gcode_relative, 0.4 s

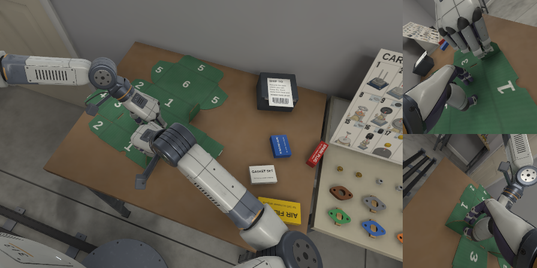R 433 -48 860, 15 2 -99, 24 97 5, 10, tips 15 32 124, 24 56 126, 6 59 125, -10 40 66, -21 39 59. L 525 8 817, 0 -2 -100, 3 100 -2, 37, tips 16 -26 123, 25 -79 126, 6 -77 125, -10 -41 63, -21 -39 57. Camera 189 -283 1513, 47 16 -87, 34 -94 1

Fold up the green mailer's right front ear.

T1 G91 G1 X0.9 Y-0.5 Z0.6 A0.0 B0.0 C0.0 S0.0
T1 M100 (thumb) 0.2 4.5 0.1
T1 M100 (index) 0.1 -3.0 0.1
T1 M100 (middle) 0.0 -5.0 0.1
T2 G91 G1 X3.1 Y-3.8 Z11.9 A-0.7 B-0.4 C-0.1 S63.2
T2 M100 (thumb) -1.4 6.2 -0.8
T2 M100 (index) -1.0 9.6 0.0
T2 M100 (middle) 0.0 3.4 -0.4
T2 M100 (ring) 0.1 0.0 1.6
T2 M100 (little) -0.3 0.1 1.7
